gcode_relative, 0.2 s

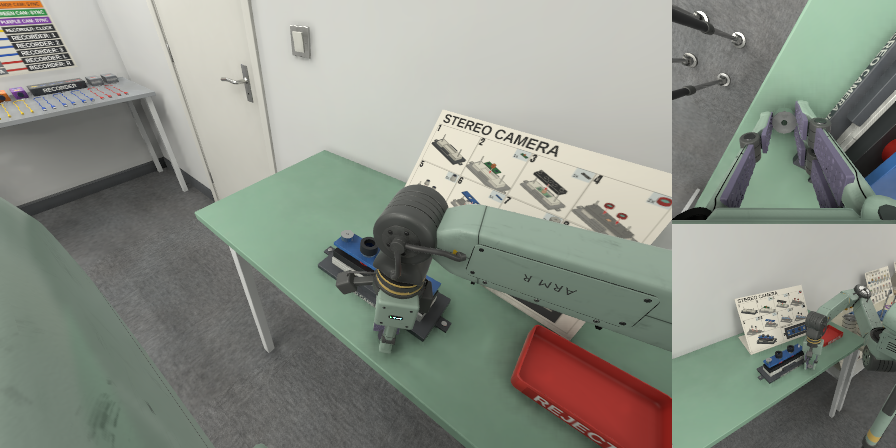R 462 141 29, 0 0 -100, 87 49 0, 24. Base. Camera 222 54 476, 59 49 -64, 63 -77 0

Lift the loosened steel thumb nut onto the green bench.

G91 G1 X-0.3 Y0.6 Z-4.1 A-0.3 B0.1 C-0.3 S20.7
